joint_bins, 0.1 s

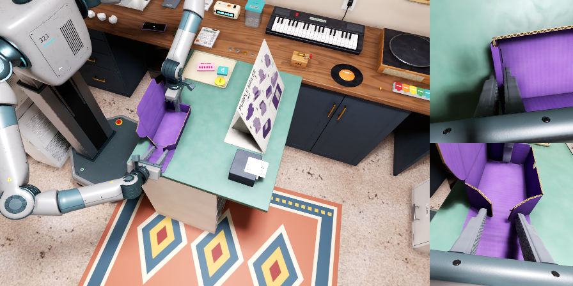R joints 43 45 -65 93 -62 55 -81, 524 -95 25, -14 86 -50, 99 16 0, 52. L joints 93 31 -126 118 -105 59 99, 484 153 19, 0 0 -100, 15 -99 0, 9. Torso joints 721. Base. Camera 982 -524 1101, -21 46 -86, 91 42 1

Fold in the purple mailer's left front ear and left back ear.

128 128 128 128 128 128 128 88 128 128 128 128 128 128 128 0 128 128 128 128
